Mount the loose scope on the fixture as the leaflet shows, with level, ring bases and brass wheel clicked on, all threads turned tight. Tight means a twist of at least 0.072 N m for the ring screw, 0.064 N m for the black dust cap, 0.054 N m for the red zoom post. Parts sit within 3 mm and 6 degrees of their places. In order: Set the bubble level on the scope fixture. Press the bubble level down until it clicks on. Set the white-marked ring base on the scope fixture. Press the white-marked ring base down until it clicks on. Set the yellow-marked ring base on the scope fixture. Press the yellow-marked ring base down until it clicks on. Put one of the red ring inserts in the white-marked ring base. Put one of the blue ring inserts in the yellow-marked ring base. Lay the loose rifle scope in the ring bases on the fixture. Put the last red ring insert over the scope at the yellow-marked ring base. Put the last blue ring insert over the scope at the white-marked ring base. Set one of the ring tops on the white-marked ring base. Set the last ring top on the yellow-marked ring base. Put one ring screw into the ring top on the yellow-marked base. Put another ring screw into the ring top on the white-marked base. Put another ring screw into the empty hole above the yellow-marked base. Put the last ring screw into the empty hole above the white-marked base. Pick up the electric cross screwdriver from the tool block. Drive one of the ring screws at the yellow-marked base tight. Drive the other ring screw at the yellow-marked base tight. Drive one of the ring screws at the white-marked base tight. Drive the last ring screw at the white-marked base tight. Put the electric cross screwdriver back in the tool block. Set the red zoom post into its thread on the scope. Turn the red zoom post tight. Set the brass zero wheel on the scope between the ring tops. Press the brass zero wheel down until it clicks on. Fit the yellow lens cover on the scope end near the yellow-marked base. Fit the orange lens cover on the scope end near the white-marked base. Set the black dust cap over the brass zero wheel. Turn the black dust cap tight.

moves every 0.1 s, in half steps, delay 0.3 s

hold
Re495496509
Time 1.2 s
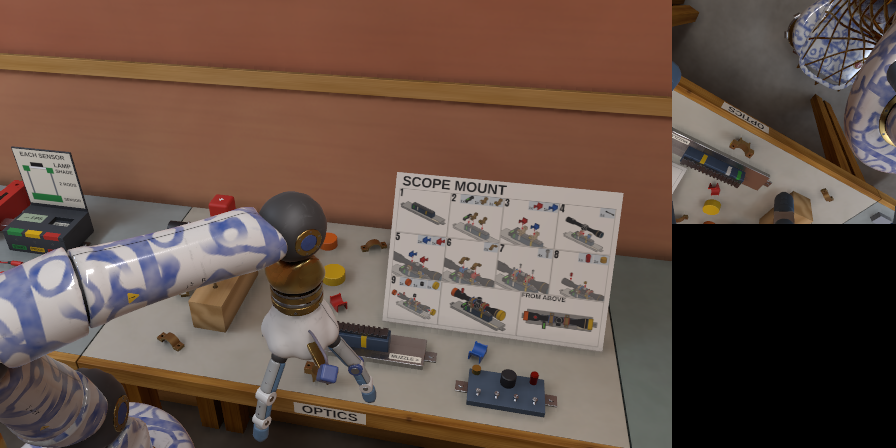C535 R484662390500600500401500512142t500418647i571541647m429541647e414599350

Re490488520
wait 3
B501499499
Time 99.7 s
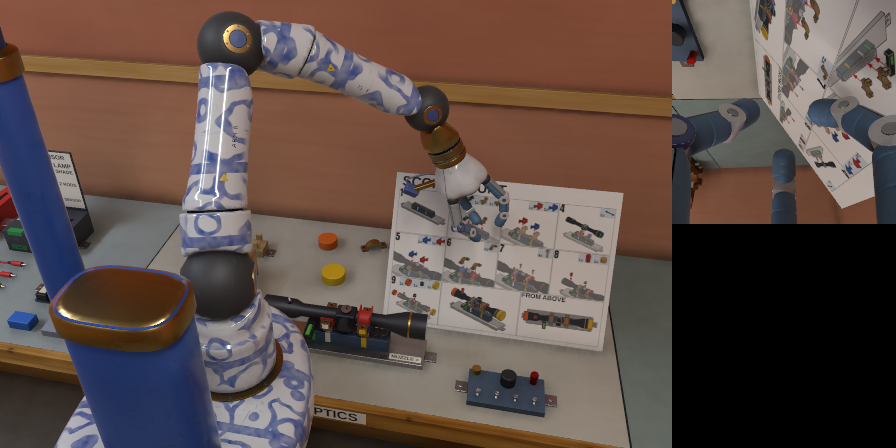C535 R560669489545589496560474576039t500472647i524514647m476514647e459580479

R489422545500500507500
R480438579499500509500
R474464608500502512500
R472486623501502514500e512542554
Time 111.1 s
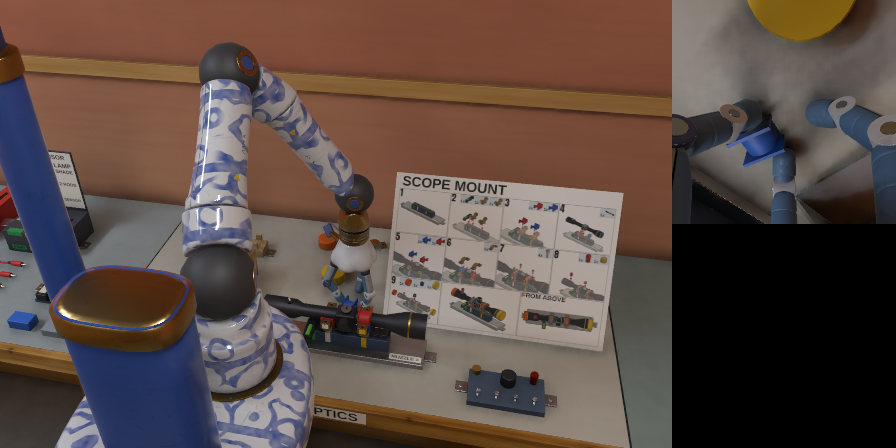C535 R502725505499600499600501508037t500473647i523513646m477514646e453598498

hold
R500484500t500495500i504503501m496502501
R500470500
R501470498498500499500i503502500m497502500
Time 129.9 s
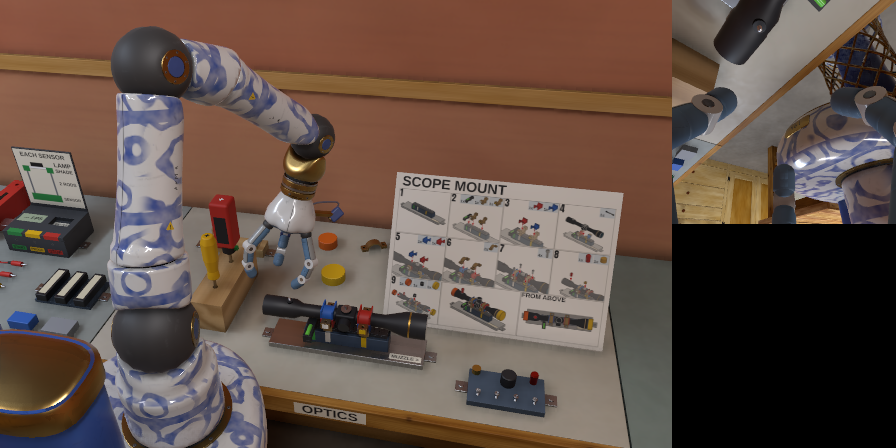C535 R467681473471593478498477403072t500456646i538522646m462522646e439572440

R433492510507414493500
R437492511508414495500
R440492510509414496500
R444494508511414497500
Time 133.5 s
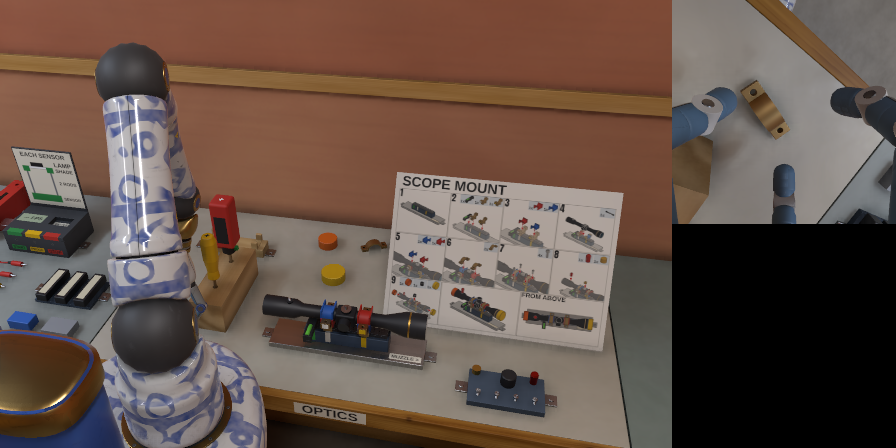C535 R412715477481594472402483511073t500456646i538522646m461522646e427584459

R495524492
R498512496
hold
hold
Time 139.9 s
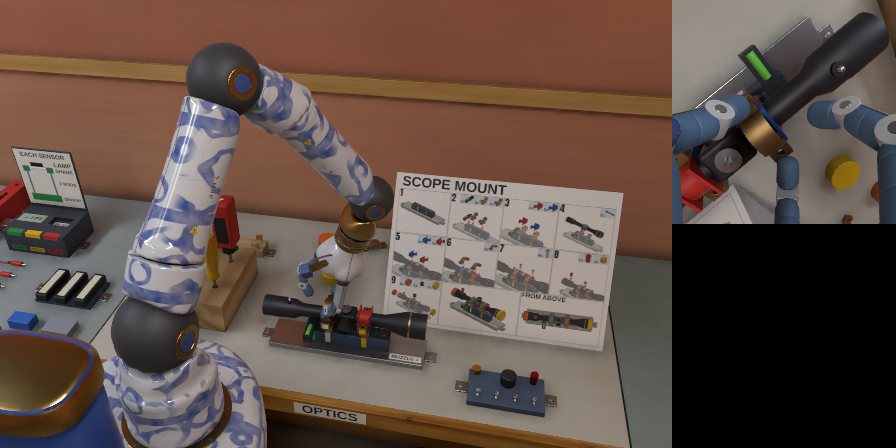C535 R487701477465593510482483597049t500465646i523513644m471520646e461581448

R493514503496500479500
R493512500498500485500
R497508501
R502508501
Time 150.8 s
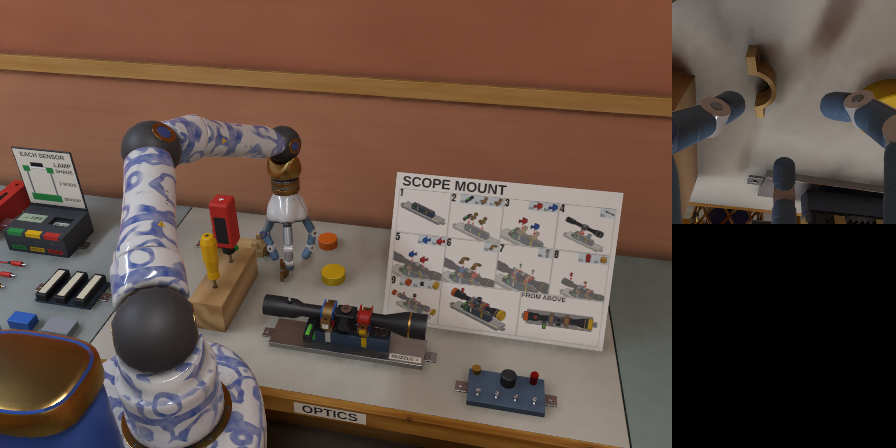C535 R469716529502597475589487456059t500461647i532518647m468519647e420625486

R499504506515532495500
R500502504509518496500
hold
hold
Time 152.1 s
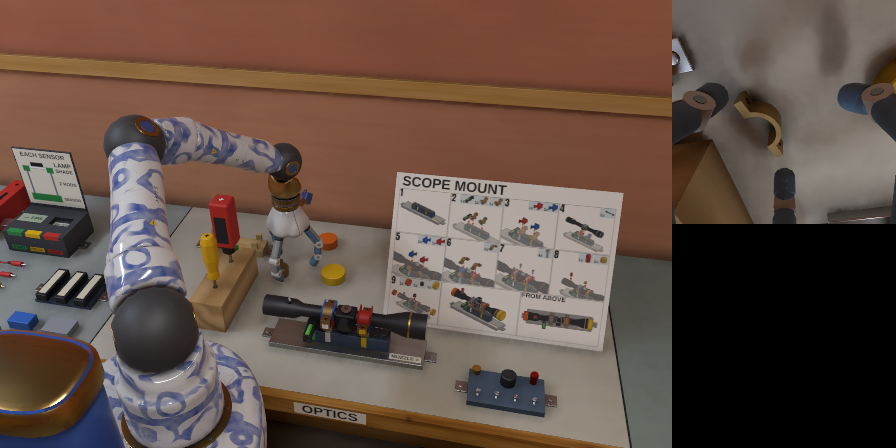C535 R469721530500600499557499418084t500449647i543525647m457525647e414622484

Ri501501500
hold
Rt500503500i498499500m502498500
Rt500508500i493496500m507496500
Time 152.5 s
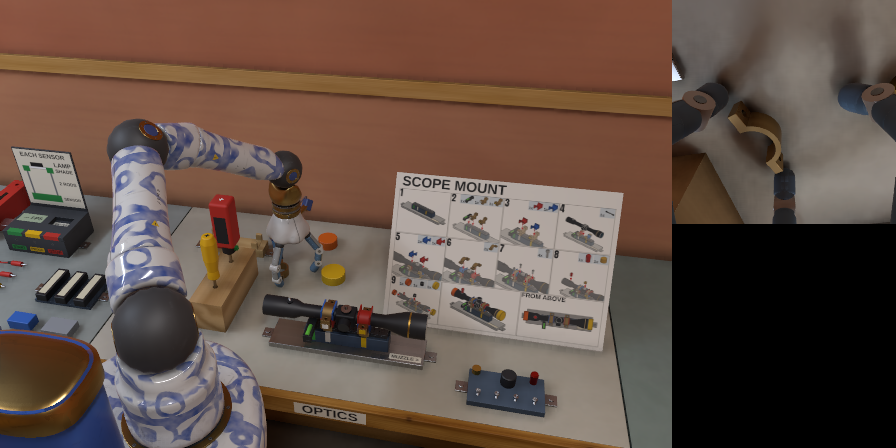C535 R469725531500600499557499418084t500449647i543525647m457525647e415624484

Rt500512500i490494500m510494500
Rt500512500i490494500m510494500
Rt500503499i496498499m504497499
Rt500505499i495497499m507494498
Rt500506498i493496498m509492497
Rt500507498
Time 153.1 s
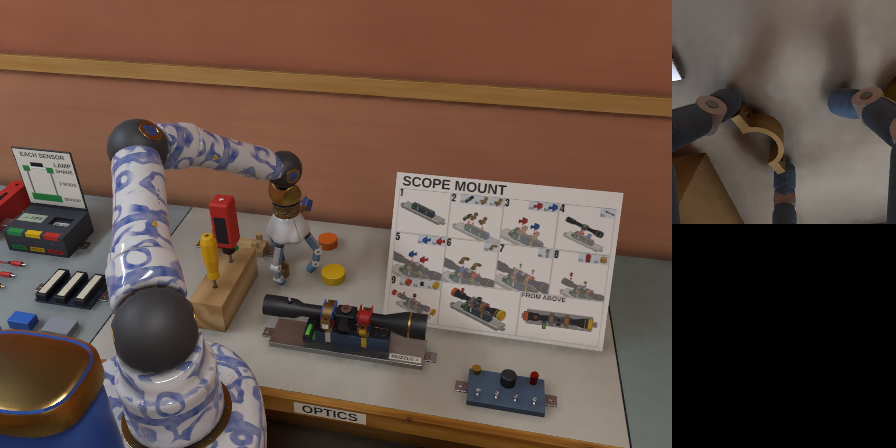C535 R469725531500600499557499418066t500459647i535520647m464522647e415624484

Rt500511498i493496499m510491498
Ri496498499m509490498
hold
Rt500509498m508488497
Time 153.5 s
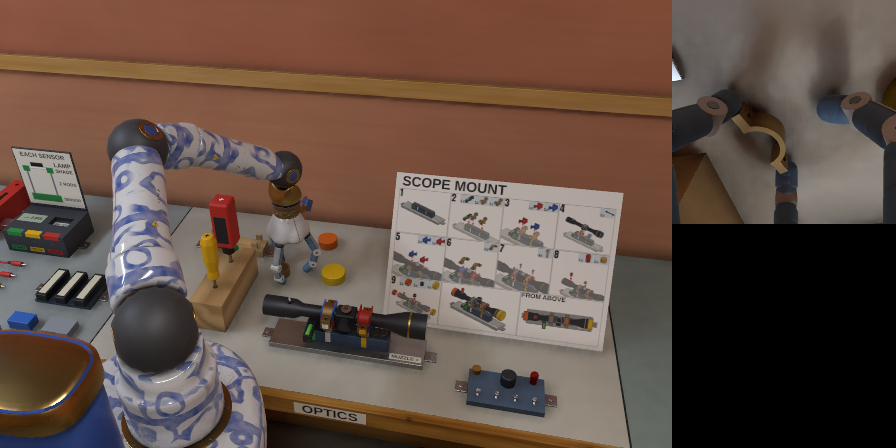C535 R469725531500600499557499418060t500459646i528516645m467522646e415624484

hold
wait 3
R501486498m507487497
R501474498
R500470500
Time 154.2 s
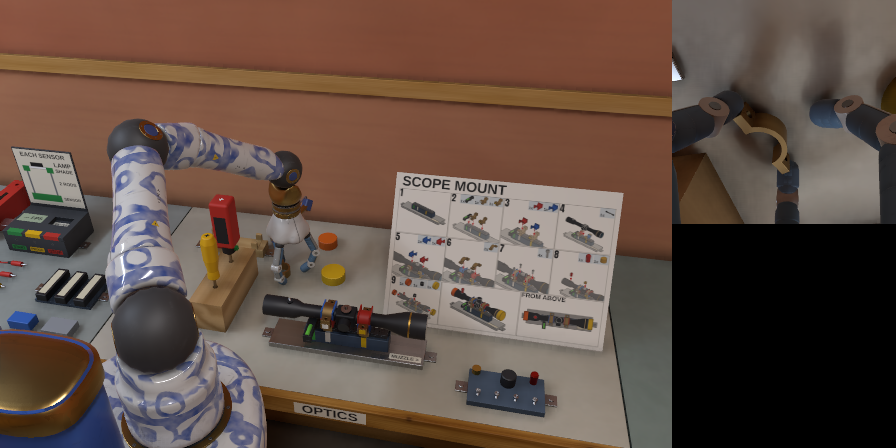C535 R469725531500600499557499418056t500460646i525514644m467523646e415624484

R500472500
R500482500
hold
R500500500
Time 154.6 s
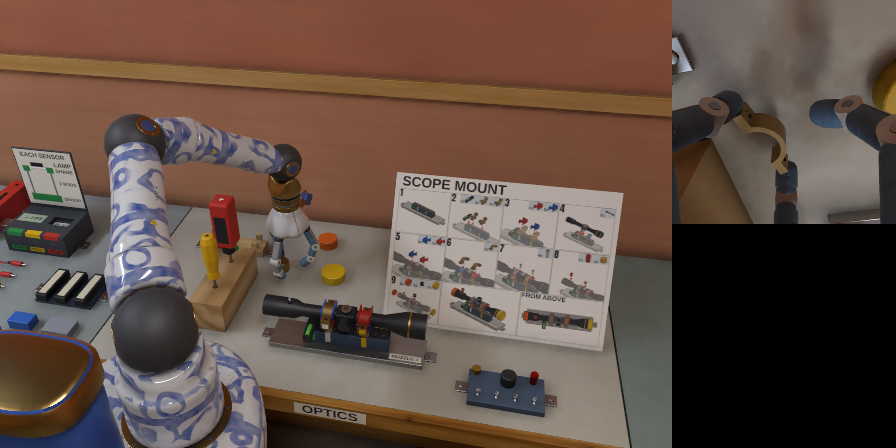C535 R469721530500600499557499418056t500460646i525514644m466522646e415621483

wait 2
Re522476495
R503498499e547450489
Re560442485
Re564448483
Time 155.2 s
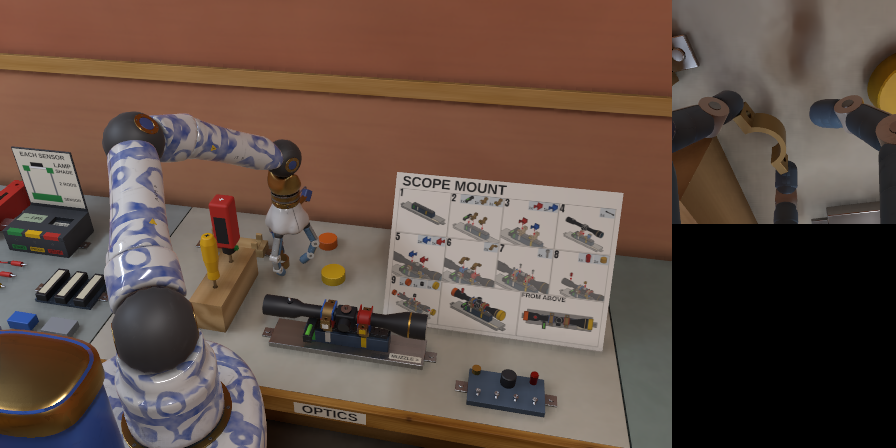C535 R469719530500600499557499418056t500460646i525514644m466522646e414620483

Re565456481
R502496501e565462481
R502496501501502498500e564470483
Rm507487497e564476483
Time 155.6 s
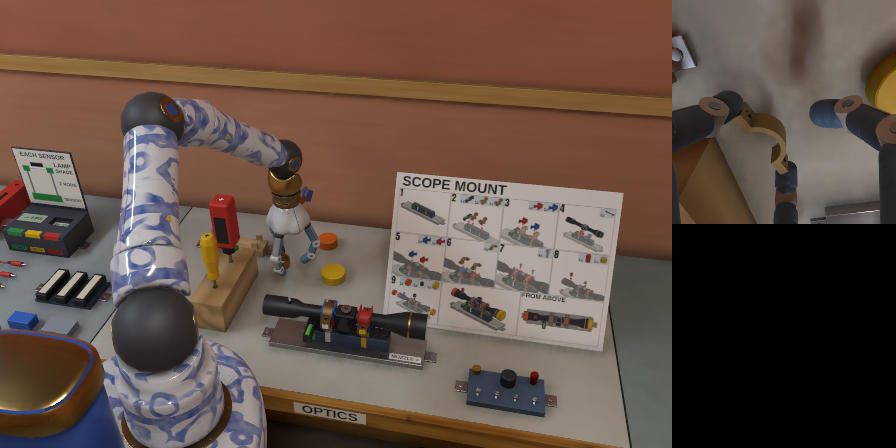C535 R469719530500600499557499418057t500460646i525514644m466522646e426610480

Re564482483
R503498499e553488486
Re530494493
hold
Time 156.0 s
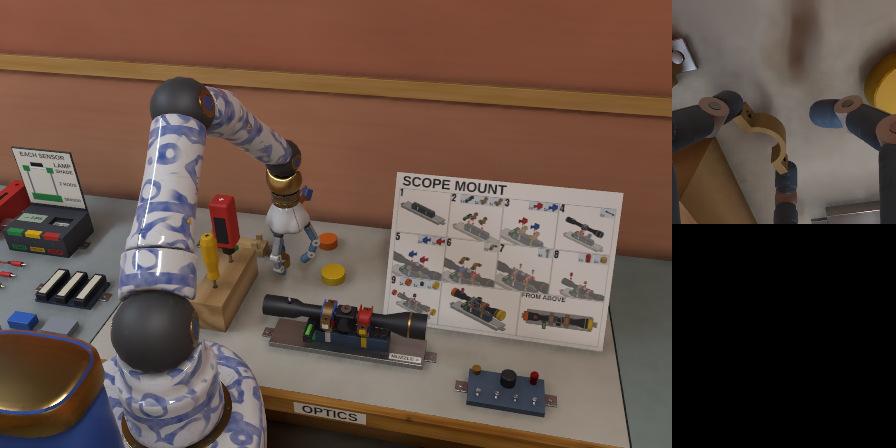C535 R469719530501600499556499417057t500460646i525514644m466522647e439603477

hold
hold
R504496500502486501500
R510490504500470500500
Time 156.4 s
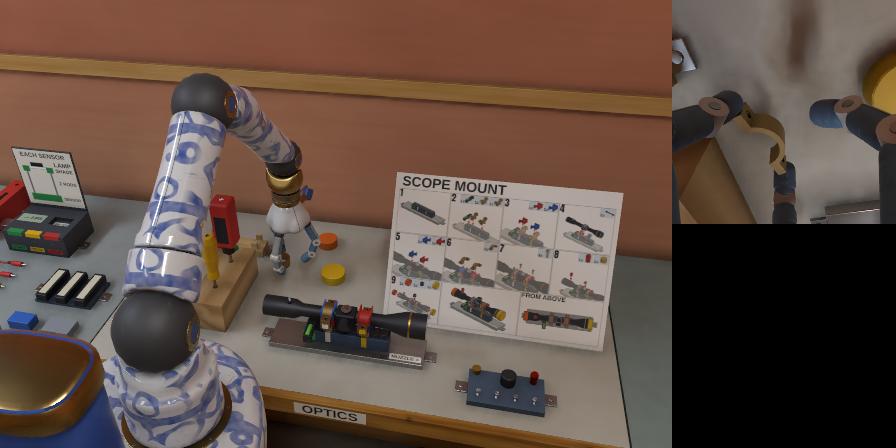C535 R469719530500600499557499418057t500460646i525514644m465521647e447601475

R513486506500450500500
R515484507500432500500
R517484506500424500500
R517486506501422498500
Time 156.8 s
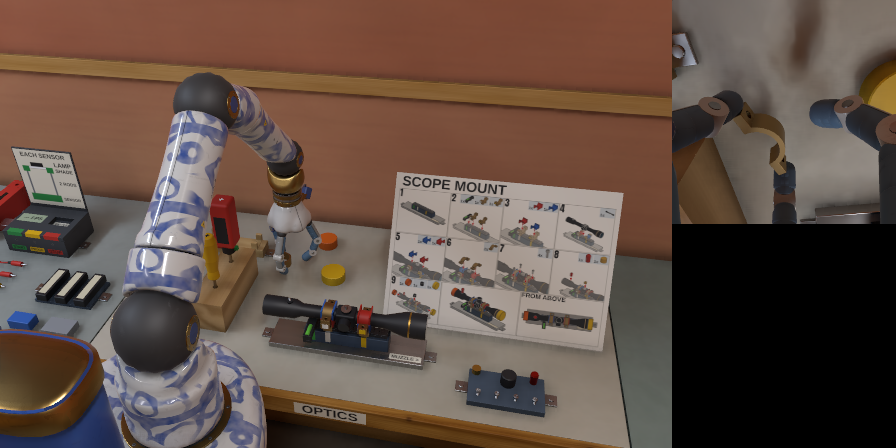C535 R470718531500600500565500424057t500460646i525514644m464521647e448601474

R515488507501420498500
R513486506500420500500
R513488506500422500500
R513488506502422501500
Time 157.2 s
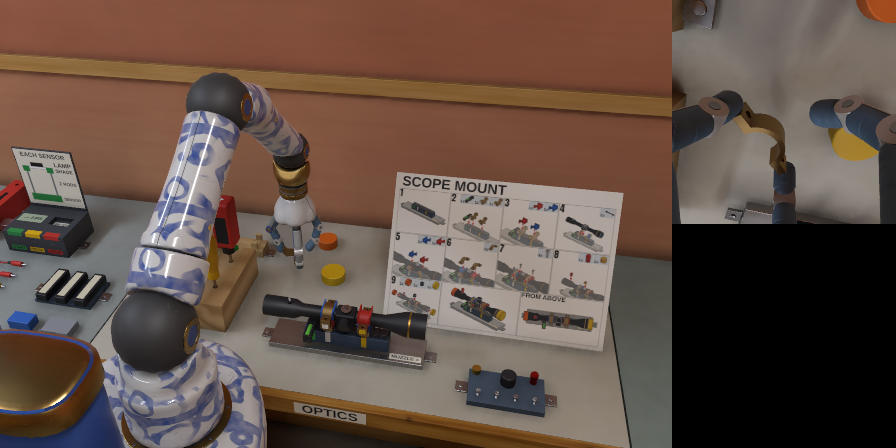C535 R472715532500600499592499460057t500460646i525514644m464521646e453600473

R513488506500420500500
R514486504500420500500
R514488504500420500500e533504488
R513486506500422500500e534506486
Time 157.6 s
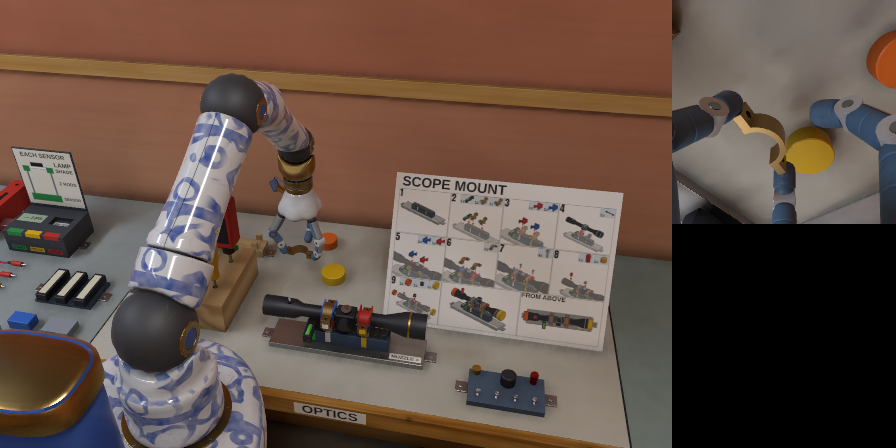C535 R475713534500600500597499525057t500460646i525514644m464521646e459600471

R515486507500422500500
R514484508502422501500
R510484511505434503500
R500488512511448509500
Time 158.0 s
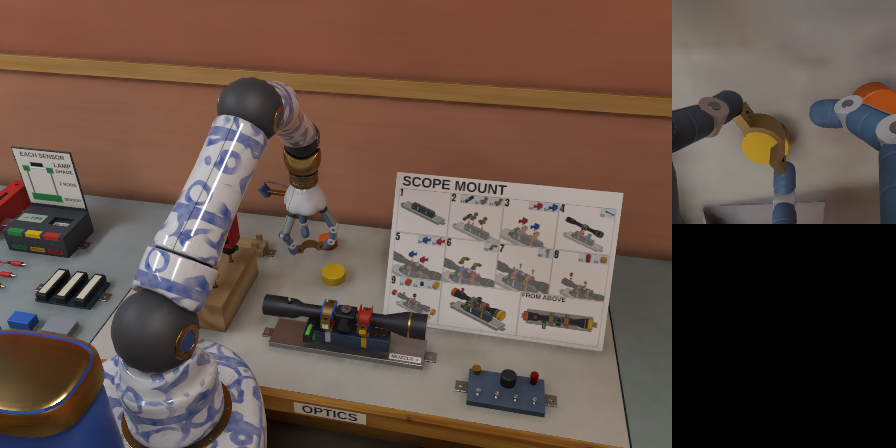C535 R478710535500600500567500574057t500460646i525514644m464521646e466601468

R485500509527470526500
R471512506541490544500
R468518502550500556500m510488497
R471518501554500561500
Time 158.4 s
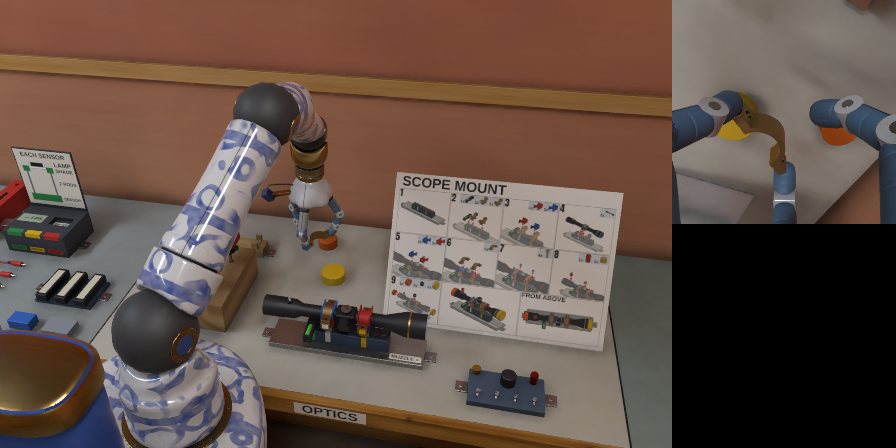C535 R480707537497600504524497597057t500460646i525514644m464521646e472602466

R471518501556502562500
R471520501554502561500e637666394
R470524503546502551500
R475530503535502538500
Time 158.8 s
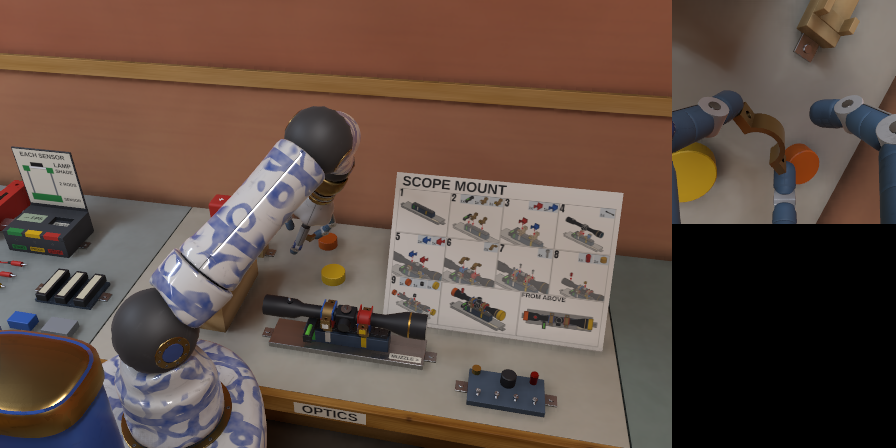C535 R472710539462586533524474594057t500460646i525514644m464521647e493609452

R480536502519502523500
R491534499
R498520499
R500508500502500501500
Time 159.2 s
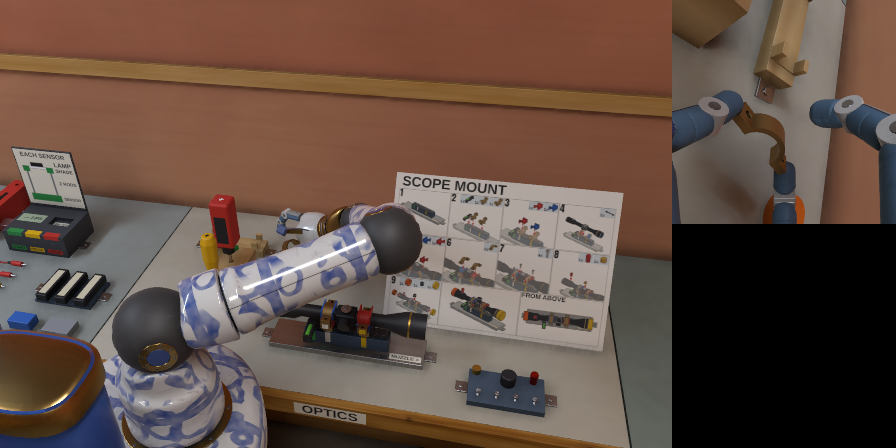C535 R464714540437553557537456582057t500460646i525514644m464521647e514640435

hold
hold
R498504499
R497510498
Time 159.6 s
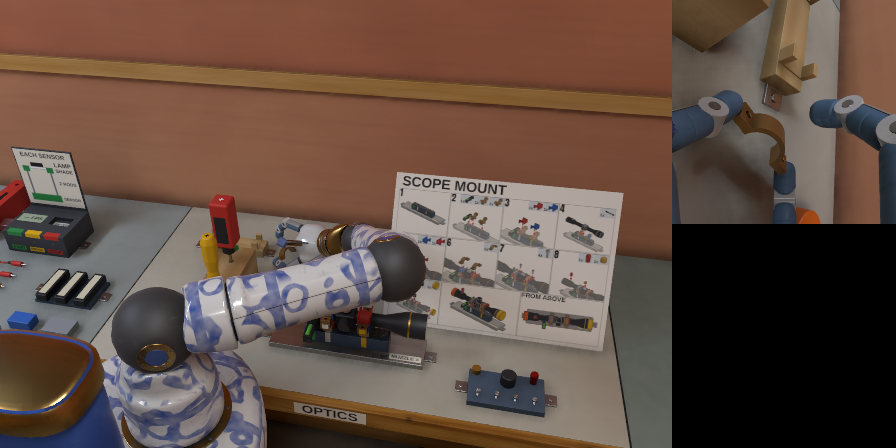C535 R463718540435548559539455580057t500460646i525514644m464521647e515648433

R498514499499498497500
R498512499
R498508499
hold
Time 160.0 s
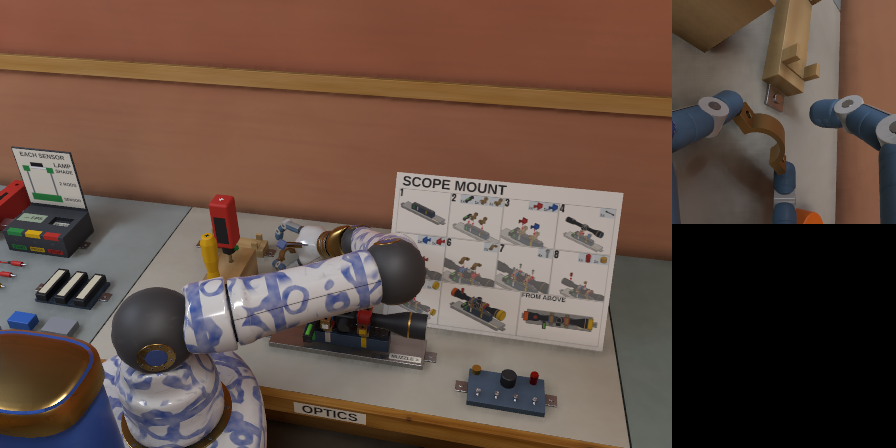C535 R463719540435548559539455580057t500460646i525514644m464521647e515649433

hold
hold
R500500500
R500502500
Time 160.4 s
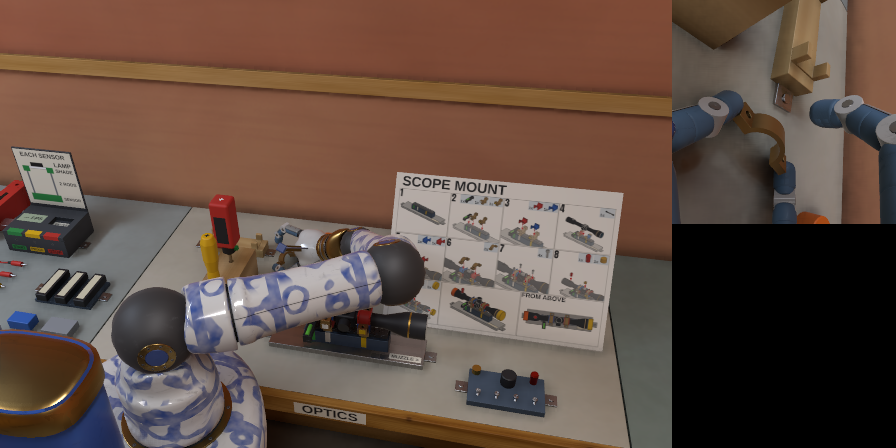C535 R463721540435549558538455581057t500460646i525514644m464521647e515650434

hold
hold
R500500500
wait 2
R500502500
hold
R500502500
hold
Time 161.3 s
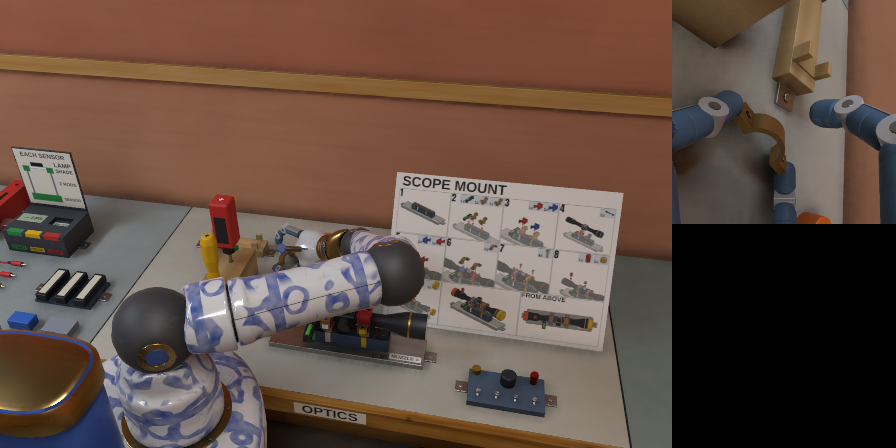C535 R463722540435549558538455581057t500460646i525514644m464521647e515650434

hold
Rt500505499m505494499
Rt500499500m501500500
Ri501501500m499500500
Rt500498500i502501500m499500500
Rt500497500i503502500m498500500
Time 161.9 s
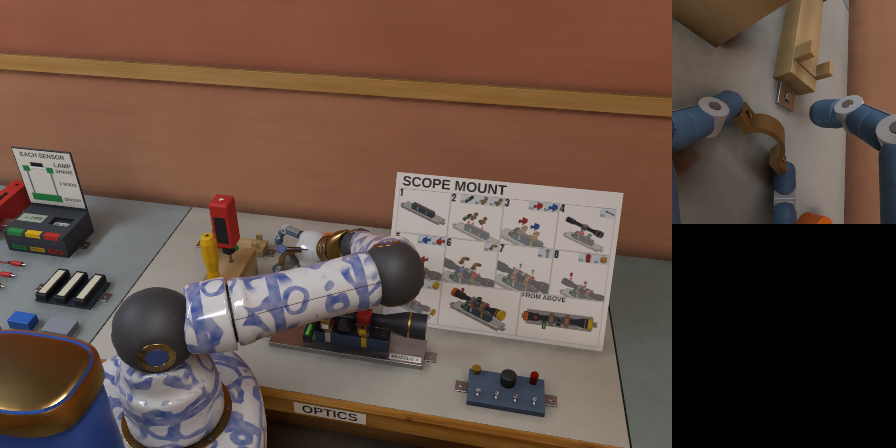C535 R463722540435549558538455581057t500460646i525514644m464521647e515651434

Rt500496500i503502500m498500500
Rt500489500i512507501m493503499
Rt500488501i513507502m492503500
Rt500487501i512506502m494502500
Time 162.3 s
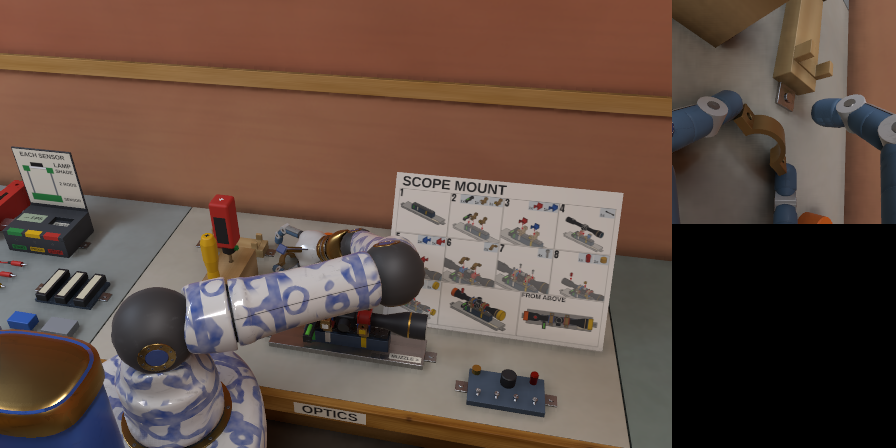C535 R463722540435549558538455581060t500460646i526515644m463523647e515651434

Rt500487500i507504501
Rt500487500m496501500
Rt500487500
Rt500487500m496500500
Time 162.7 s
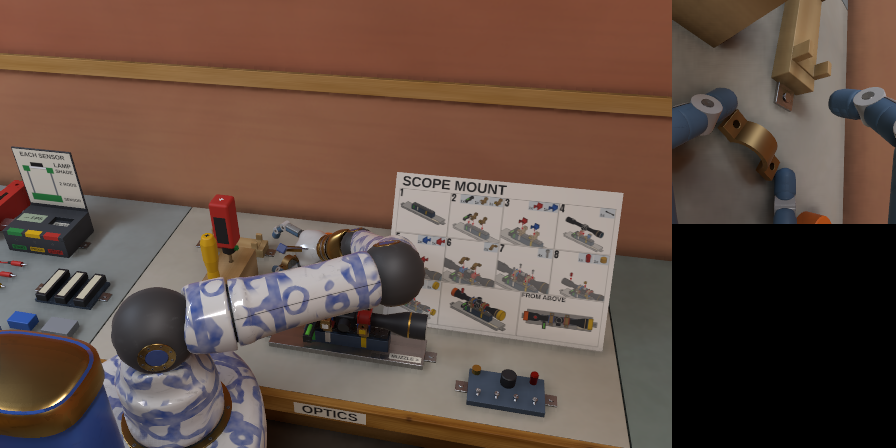C535 R463722540435549558538455581076t500456646i538522646m457526647e515650434

R498504499t500486500
Rt500486501
R498504499
Rt500487501
R496504500t500497500i499499500m501499500
Rt500507500i490494499m510494499
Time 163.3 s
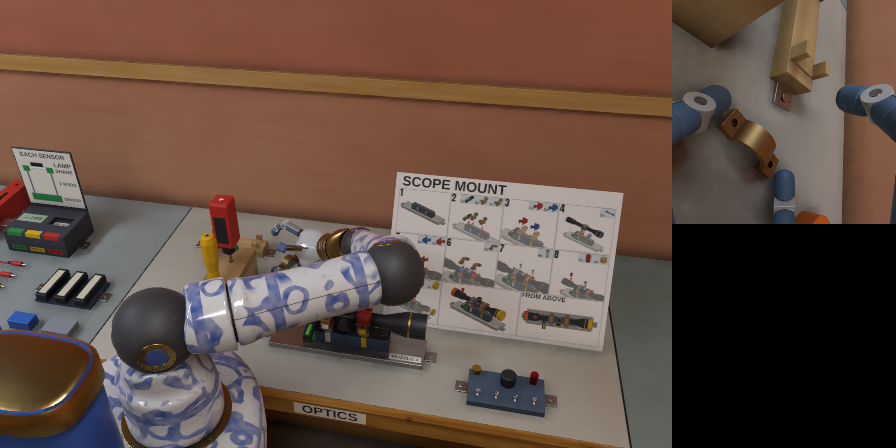C535 R463721540435549558538455581082t500452646i541524646m456526647e515650434

Rt500515498i481489496m520489497
Rt500519497i479488495m524486495
Rt500494500i509505501m494503501
Rt500487502m487506502
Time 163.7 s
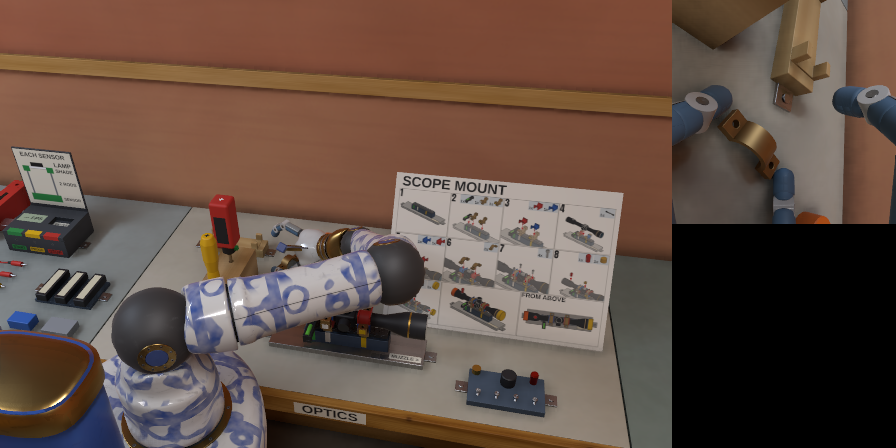C535 R463722540435549558538455581073t500454646i537521646m460523646e515650434

Rt500493503i508505503m493504503
Rt500490502i504502500m497502500
Rt500484501i505503500m496502499
Rt500480500i507504500
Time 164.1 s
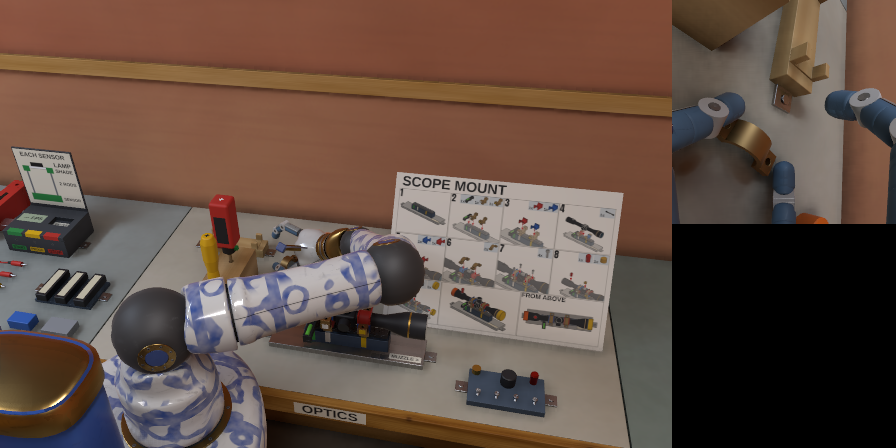C535 R462721540435549558538455581064t500462645i535520646m464521646e515650434

Rt500480500m495503500
Rt500487500
hold
Rt500488500
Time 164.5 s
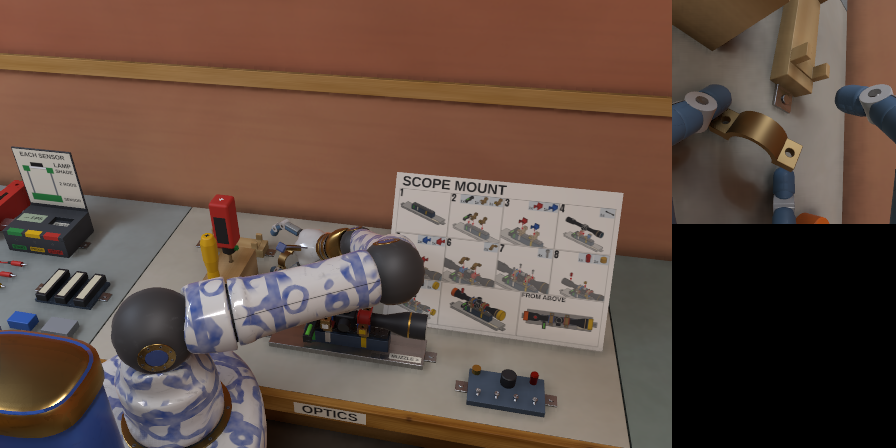C535 R463721540435549558538455581081t500451646i542524646m458524646e515650434

Rt500488500
R498504499
hold
hold
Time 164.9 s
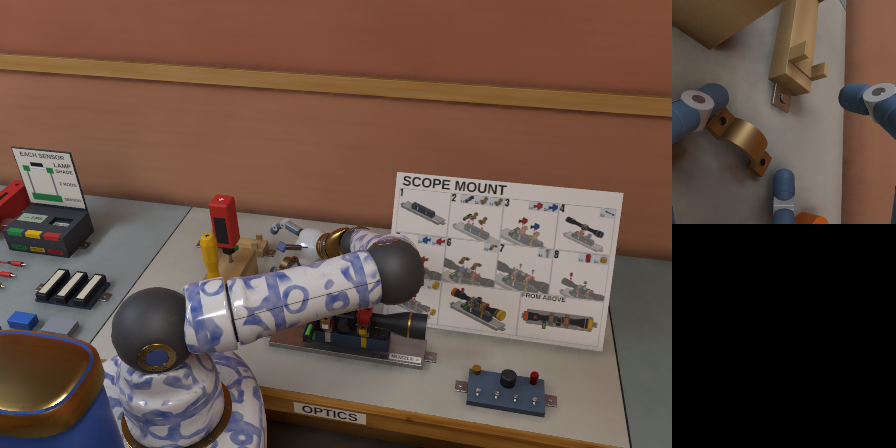C535 R463721540435549558538455581084t500450646i543525646m457525647e515650434

R498490499
R498474499497504498500
R496460500483522494500t500494500
R493456500467542492500t500507500
R491458499455556493500t500510500
R493460500445564497500t500509500
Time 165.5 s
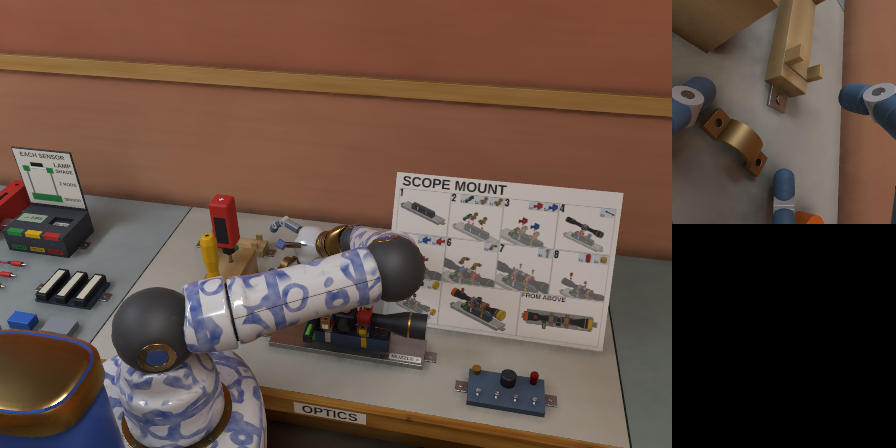C535 R463719540435550558539456581091t500440647i543525646m457525647e515647434

R492464502444566503500t500505500
R493464503445568509500
R498468499447568517500
R504470498449568523500
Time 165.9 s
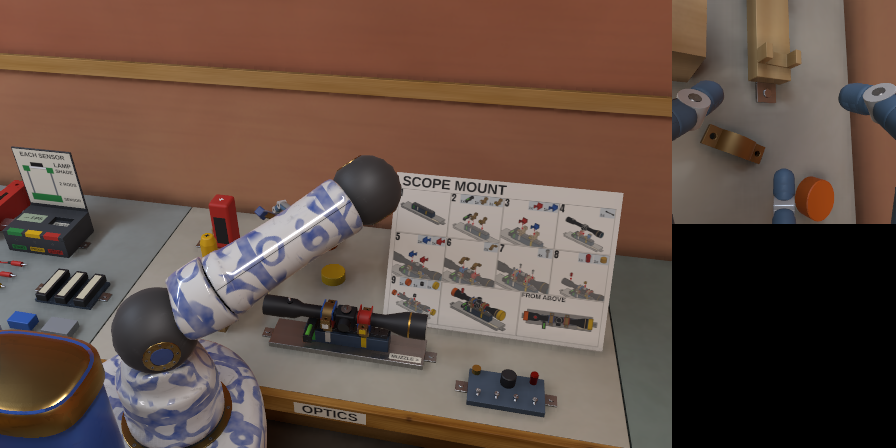C535 R462711540460570559567478571086t500447647i543525646m456525647e502614443

R510482492454562526500
R513496489459558529500
R512516491464560536500
R508528495465564542500
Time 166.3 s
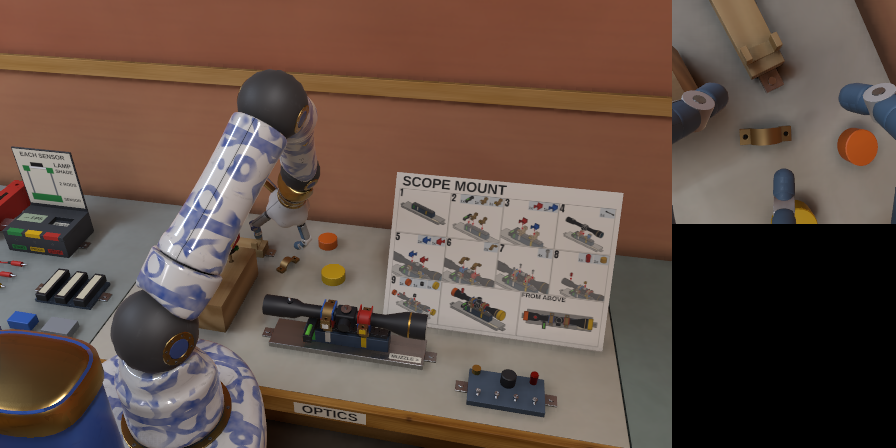C535 R463705539477587544594508533084t500449647i543525646m456525647e472592456

R505536496470564545500
R504536498477560545500
R503532499485546536500
R503524499493530524500
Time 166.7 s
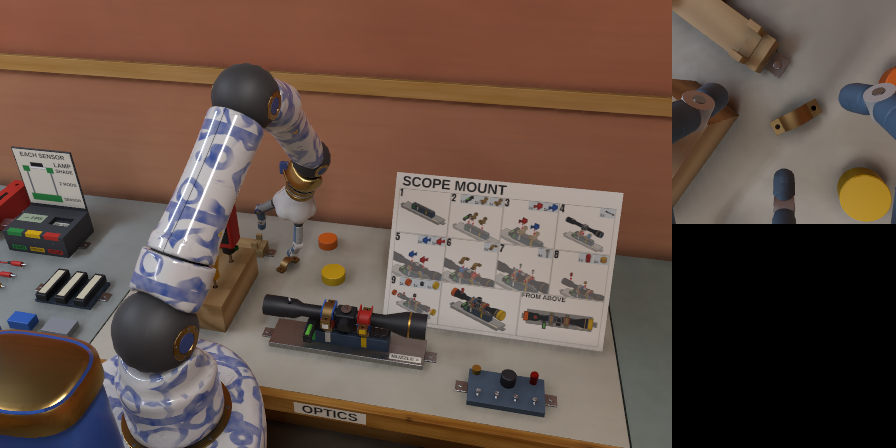C535 R466707537471591530592535483084t500449647i543525646m456525647e465594462

R500512500498514511500
hold
hold
hold
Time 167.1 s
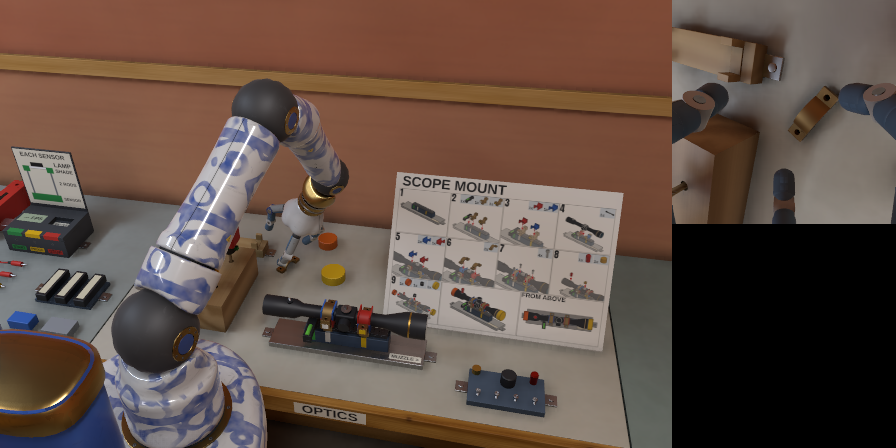C535 R466714537459585532569552449084t500449647i543525646m457525647e471601465

hold
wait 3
R498510499t500505500i496497500m504497500
R497522501500502500500
R492534505t500505500i496498500m504497500
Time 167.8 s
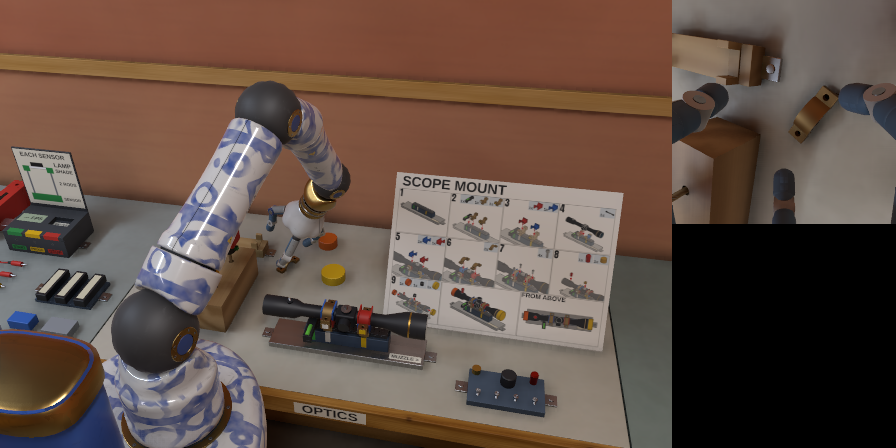C535 R466714537458585532567553448084t500449647i543525646m457525647e472601465

R489538507i496498500m504498500
R488534509t500507499i491495499m508496499
R490524508t500501500i499500500m501500500
R495512504
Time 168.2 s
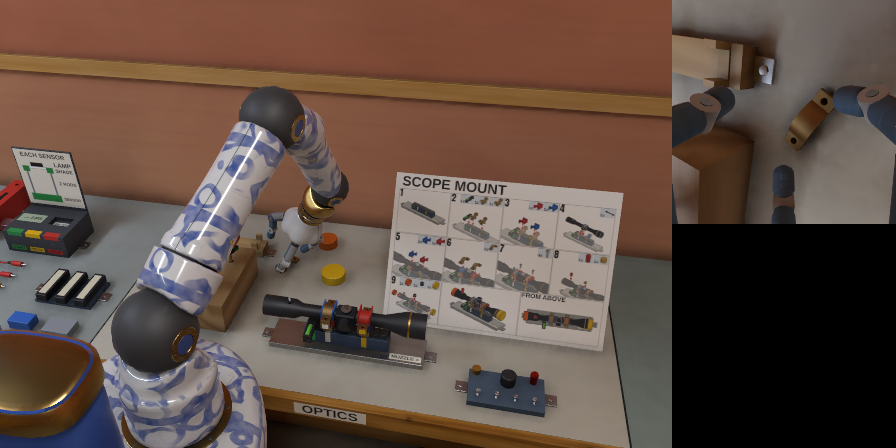C535 R465719537458585533567553447075t500455647i540523646m460523647e472604467

R497504501i504503500
Ri503502500m497502500
hold
Rt500503500i498500501m502499501
